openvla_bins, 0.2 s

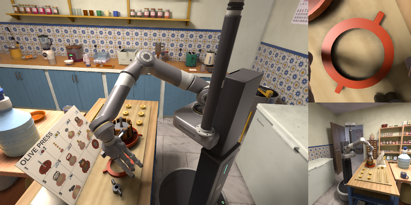R -185 306 841, 12 74 66, 82 30 -49, 152, tips 0 -91 176, 30 125 157, 0 90 178, -30 119 162. Base. Camera 758, 3 -87 -49

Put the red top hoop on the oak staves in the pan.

128 133 131 128 128 128 255 128 128 128 128 128 128 128 128 128 128 128 128 128 128 128
